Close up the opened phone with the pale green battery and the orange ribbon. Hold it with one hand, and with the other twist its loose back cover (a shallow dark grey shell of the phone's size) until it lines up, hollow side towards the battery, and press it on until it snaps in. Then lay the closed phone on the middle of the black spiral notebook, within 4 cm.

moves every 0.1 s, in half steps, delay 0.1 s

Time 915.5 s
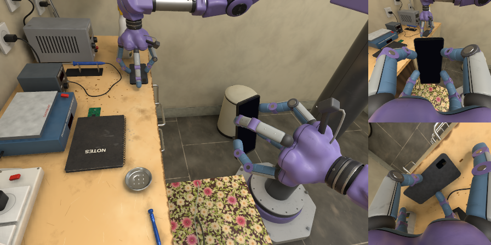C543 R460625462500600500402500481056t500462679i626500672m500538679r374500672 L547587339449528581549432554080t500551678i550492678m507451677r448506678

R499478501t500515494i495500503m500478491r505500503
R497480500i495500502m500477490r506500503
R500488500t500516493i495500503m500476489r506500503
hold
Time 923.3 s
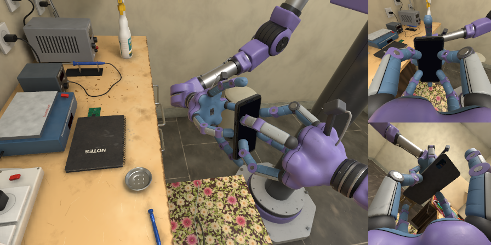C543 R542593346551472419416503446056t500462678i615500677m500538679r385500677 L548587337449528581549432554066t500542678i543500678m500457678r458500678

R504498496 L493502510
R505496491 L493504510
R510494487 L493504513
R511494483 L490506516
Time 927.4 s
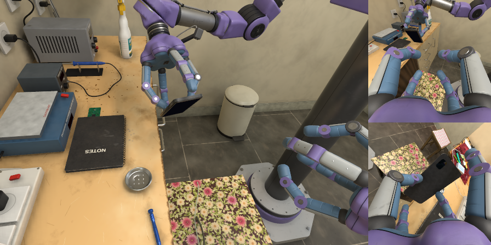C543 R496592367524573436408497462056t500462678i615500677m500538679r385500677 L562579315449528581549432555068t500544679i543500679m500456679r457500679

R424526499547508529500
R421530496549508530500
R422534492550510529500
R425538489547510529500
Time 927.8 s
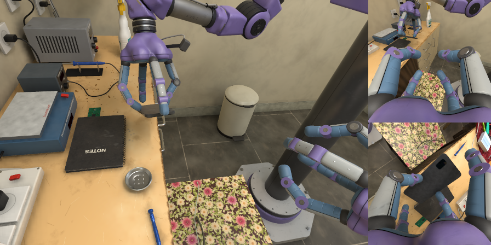C543 R481598368507591460407492465056t500462678i615500677m500538679r385500677 L562579315449528581549432554068t500544679i543500679m500456679r457500679

R428544486543508527500
R433550486539506523500
R445552486530504518500
R459554485519500512500
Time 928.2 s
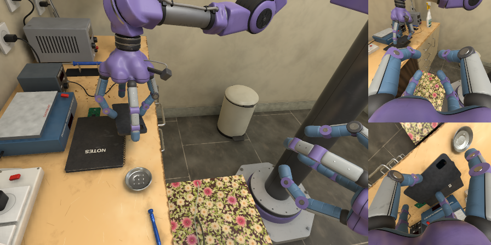C543 R463609367489599491407486467056t500462678i615500677m500538679r385500677 L562579315449528581549432555068t500544679i543500679m500456679r457500679

R473554488509500508500
R481550490
R491538492
R497528494
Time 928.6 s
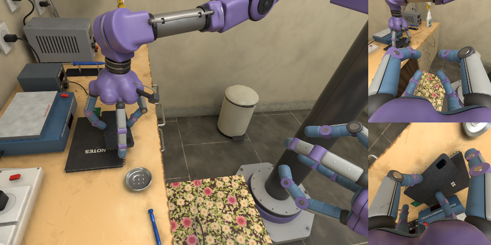C543 R458618366485599495407485467056t500462678i615500677m500538679r385500677 L562579315448528581549432555068t500544679i543500679m500456679r457500679

R501518496
R500510497
hold
hold
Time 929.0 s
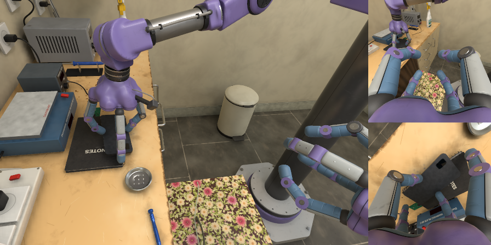C543 R458621365485599495407484466054t500463678i615500677m500537678r385500677 L562579315449528581549432554068t500544679i543500679m500456679r457500679

hold
hold
hold
R500504500t500508497m500489495
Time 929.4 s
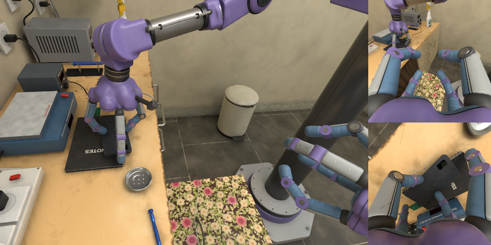C543 R458621365485599495407485466025t500475673i615500677m500520671r385500677 L562579315449528581549432554068t500544679i543500679m500456679r457500679

Rt500504500m500496500
Rt500491507i531500480m500515510r469500480
Rt500490506i530500481m500513509r470500481
Rt500493503i521500485m500508505r480500485
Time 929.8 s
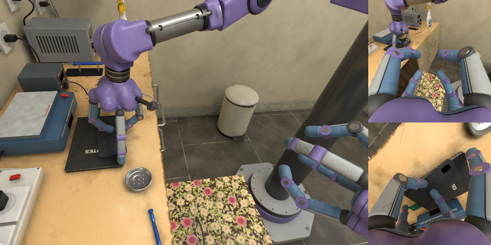C543 R458621365485599495407484466030t500475676i639500664m500525676r361500664 L562579315449528581549432554068t500544679i543500679m500456679r457500679

Rt500492502i506500495m500506501r494500495
Rt500487503i503500498m500513502r497500497
Rt500487502i502500498m500516502
hold
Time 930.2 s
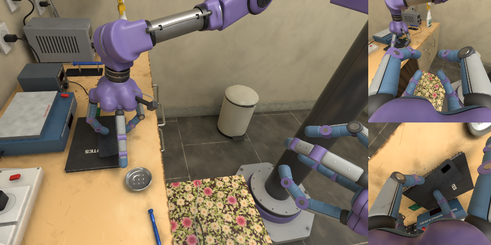C543 R458621365485599495407484466050t500464678i646500658m500534678r355500659 L562579315449528581549432554068t500544679i543500679m500456679r457500679

Rt500496500i502500498r496500496
Rm500502500r495500496
hold
Rr497500497
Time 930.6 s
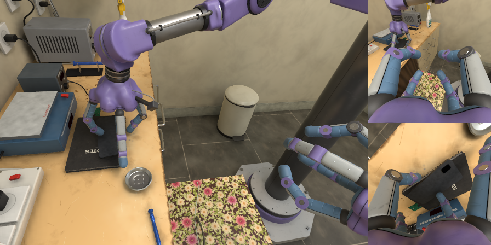C543 R458621365485599495407484466065t500458679i644500659m500542679r355500659 L562579315449528581549432554068t500544679i543500679m500456679r457500679

Rr500500499
Rt500490500m500510500
R500498500
Rt500492500r499500500
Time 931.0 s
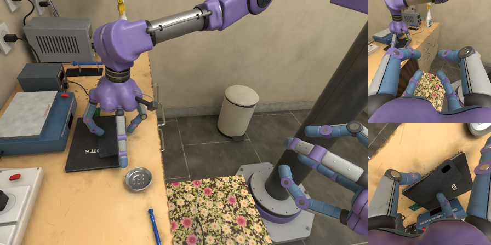C543 R458621365485599495407484466080t500450679i645500659m500549679r355500657 L562579315449528581549432554068t500544679i543500679m500456679r457500679

R501496501m500504500
hold
R503498500
hold
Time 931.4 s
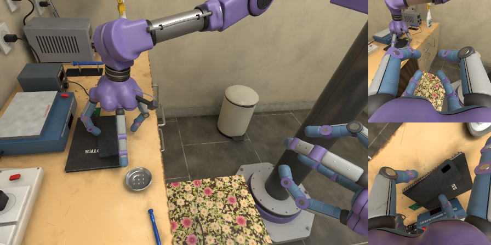C543 R458621365485599495407484466086t500447679i645500659m500553679r354500657 L562579315449528581549432554068t500544679i543500679m500456679r457500679

hold
R496498499500500503500
R487498496497500506500
R481496493496500510500
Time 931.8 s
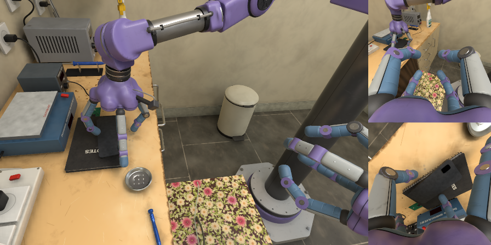C543 R458620365484599494407483466086t500447679i645500659m500553679r354500657 L562579315449528581549432554068t500544679i543500679m500456679r457500679

R474496492495500511500
R474496489496500513500
R473496491496500513500
R473494488496500513500
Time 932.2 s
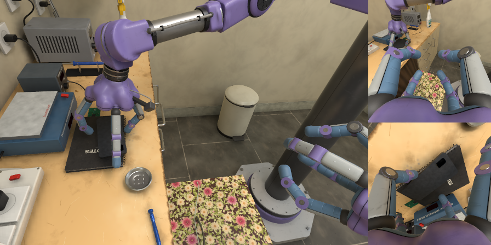C543 R452620363476597492409475467087t500447679i645500659m500553679r354500657 L562579315449528581549432554068t500544679i543500679m500456679r457500679

R471494489496500513500
R476494491496500513500
R483492495495500511500
R494484497496500510500
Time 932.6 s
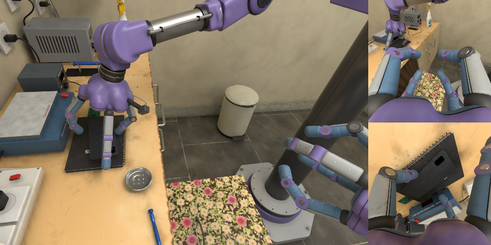C543 R447618361468594489412466468087t500447679i645500659m500553679r354500658 L562579315449528581549432554068t500544679i543500679m500456679r457500679

R510472504
R530462509
R544454517
R556448520
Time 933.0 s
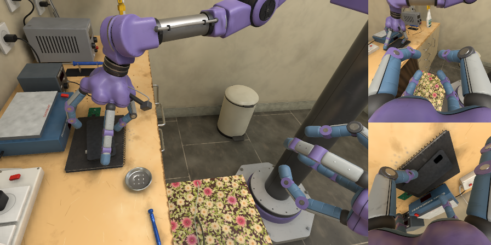C543 R451610363465593487413462468086t500447679i645500659m500553679r354500658 L562579315449528581549432554068t500544679i543500679m500456679r457500679

R564440523
R570436525
R573434528
R571436527
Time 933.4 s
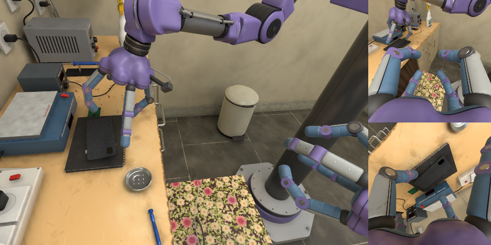C543 R464598367464592487413462468086t500447679i645500659m500553679r354500658 L562579315449528581549432554068t500544679i543500679m500456679r457500679

R558448520
R540464513
R520482508
hold
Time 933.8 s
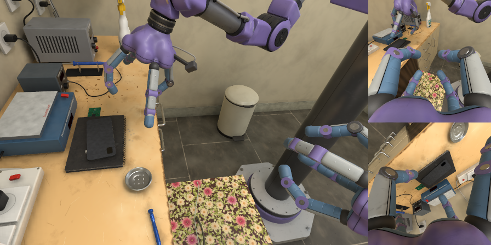C543 R475588371464592487413462468086t500447679i645500659m500553679r354500658 L562579315449528581549432554068t500544679i543500679m500456679r457500679

hold
hold
hold
R511508500497500497500t500512500i501500499m500488500
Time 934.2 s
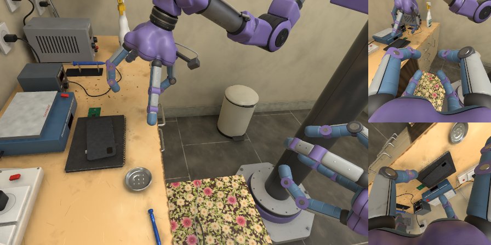C543 R475588371465593488413463468086t500447679i645500659m500553679r354500658 L562579315449528581549432554068t500544679i543500679m500456679r457500679

R528516502493500496500
R552530506487500490500t500512500m500487500
R572542508481500485500t500512500i502500498m500487500
R592554511477500481500t500512500m500487500
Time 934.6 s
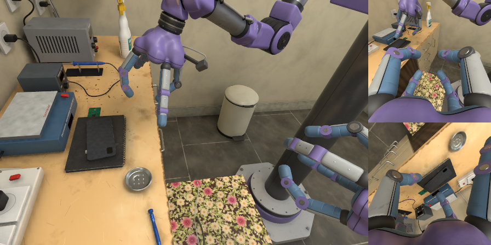C543 R485594372471593479411465471056t500463679i643500660m500538679r354500658 L562579315449528581549432554068t500544679i543500679m500456679r457500679

R605564512474500481500t500512500m500487500
R609574508473500482500t500502499m500496498
R605586503474500484500t500507497i501500499m500489495r502500502
R589596497477498489500t500502500i503500497m500497499r501500500
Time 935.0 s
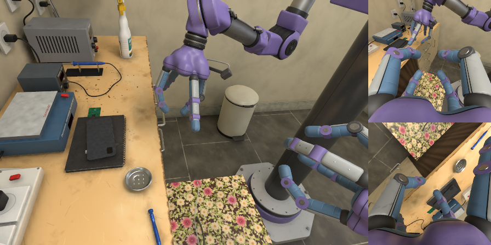C543 R507609373481591462407472478034t500473678i643500661m500526677r354500658 L562579315449528581549432554068t500544679i543500679m500456679r457500679

R571606490480496498500t500507498i501500499m500490497r502500502
R555616483482496505500t500510495i498500502m500485493r505500504
R546622481483496509500t500501501i504500496m500501502r496500497
R542624479486496512500t500499501i504500496m500502501r497500497
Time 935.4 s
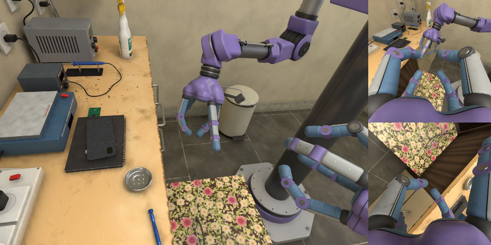C543 R520632369481585450408468479013t500482675i641500662m500515674r359500662 L562579315449528581549432554068t500544679i543500679m500456679r457500679

R539622479488496513500t500496504i505500496m500508505r495500496
R532618478489498512500t500502499i500501500m500496499r501500500
R525614477493500510500t500498501i501500499m500504502r499500499
R518606476495500509500t500499501m500503502
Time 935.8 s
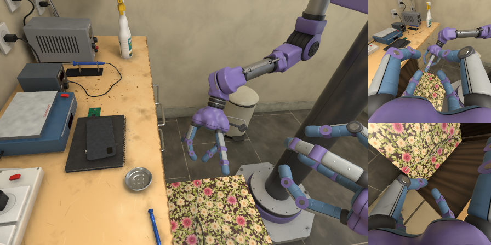C543 R527657364476579444411459480020t500479677i645500659m500519677r356500659 L562579315449528581549432554068t500544679i543500679m500456679r457500679

R512600473497500509500t500498502
R508598474499500507500
R508594474499500507500
R505576483
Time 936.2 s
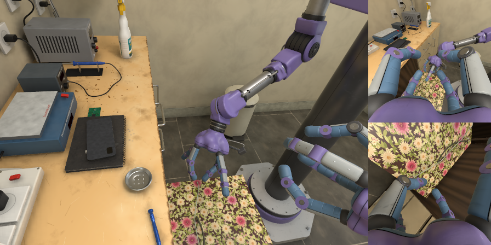C543 R529677359473577442413455481026t500477679i646500658m500523679r354500657 L562579315448528581549432555068t500544679i543500679m500456679r457500679

R503556489500500503500
R500536494500500503500
R500522497
R500512500
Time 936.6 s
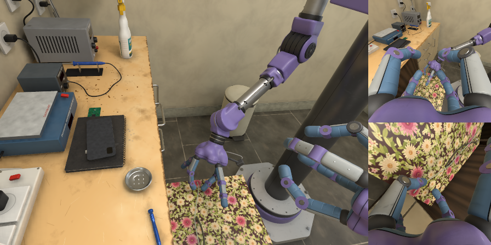C543 R530686357471576442414453481026t500477679i646500658m500523679r354500657 L562579315449528581549432554068t500544679i543500679m500456679r457500679

R499508499
hold
hold
Rt500497501
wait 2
R496502499t500497502
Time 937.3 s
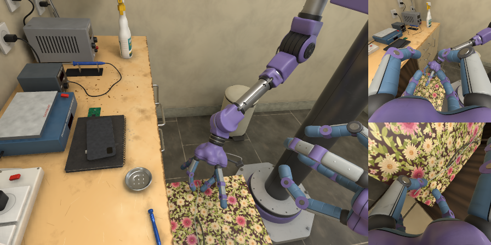C543 R529687357471576442414453481024t500479678i646500658m500523679r354500657 L562579315449528581549432554068t500544679i543500679m500456679r457500679

R490502496501500501500t500496502
R480502492503502503500
R471502489503502503500
R467502488503502503500t500496502
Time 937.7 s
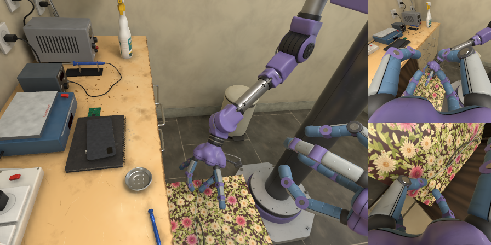C543 R526687356470576443414452481025t500478678i646500658m500523679r354500657 L562579315449528581549432554068t500544679i543500679m500456679r457500679

R469504489503502503500t500496502
R470504488503502503500
R467502488504502504500
R466502487503502506500t500495502
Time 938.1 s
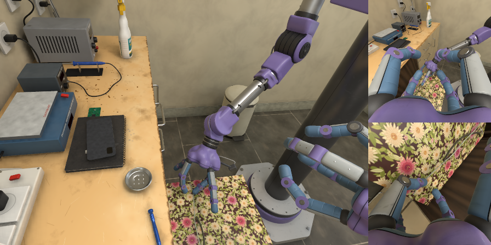C543 R520687353468577445415451481025t500478678i646500658m500523679r354500657 L562579315448528581549432554068t500544679i543500679m500456679r457500679

R469502487
R471500489503502503500
R477498492503502503500
R494488497t500496502
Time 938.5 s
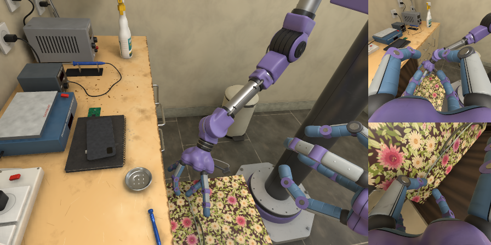C543 R513686351465577446416449482027t500476679i646500658m500523679r354500657 L562579315448528581549432554068t500544679i543500679m500456679r457500679

R510478504
R527464512497498497500t500501500
R533456518496496496500t500503499
R530460521496496496500t500503499
